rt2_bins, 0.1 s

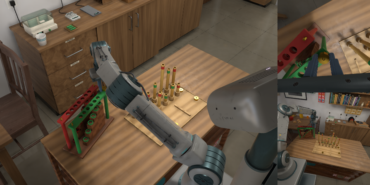R 674 -72 238, 0 0 -100, -39 -92 0, 25. Base. Camera -96 516 1119, 49 -53 -69, -74 -68 0

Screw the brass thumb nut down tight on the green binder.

0 128 128 128 128 128 127 173 128 128 128
